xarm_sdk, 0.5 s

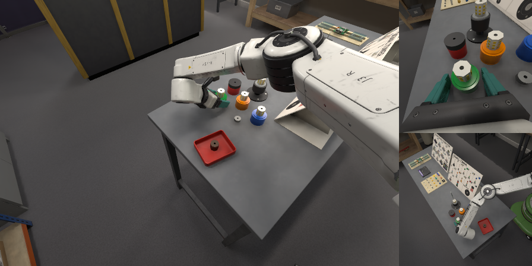R 904 -245 24, 4 -80 -60, -100 -5 0, 72. Base. Head -36 54. Camera 501 152 546, 48 -34 -81, -59 -81 0
arm.set_servo_cartesian([903.5, -244.8, 23.7, 179.8, -53.0, -86.8])
arm.set_gripper_position(647)
base.move(0.0, 0.0, 0.0)
head.move(-35.9, 54.0)

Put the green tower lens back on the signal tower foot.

arm.set_servo_cartesian([903.8, -244.9, 23.5, 179.9, -53.0, -86.8])
arm.set_gripper_position(422)
base.move(0.1, 0.2, 0.0)
